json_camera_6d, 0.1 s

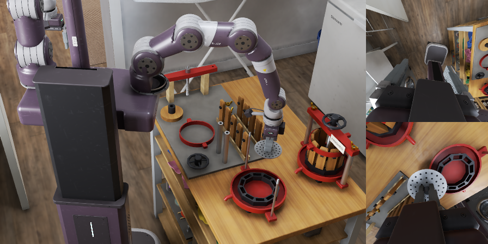R 314 90 1845, 0 76 65, -21 63 -75, 13. L -503 -303 1952, -1 77 64, 100 6 -6, 94. Base. Camera 1408, 1 -77 -64
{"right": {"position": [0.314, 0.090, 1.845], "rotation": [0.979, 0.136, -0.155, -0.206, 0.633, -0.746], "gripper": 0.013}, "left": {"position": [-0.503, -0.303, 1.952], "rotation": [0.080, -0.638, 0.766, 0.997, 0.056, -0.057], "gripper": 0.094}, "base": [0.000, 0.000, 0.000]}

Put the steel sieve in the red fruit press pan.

{"right": {"position": [0.300, 0.140, 1.819], "rotation": [0.964, 0.171, -0.203, -0.265, 0.617, -0.741], "gripper": 0.000}, "left": {"position": [-0.503, -0.303, 1.952], "rotation": [0.080, -0.638, 0.766, 0.997, 0.056, -0.057], "gripper": 0.094}, "base": [0.000, 0.000, 0.000]}
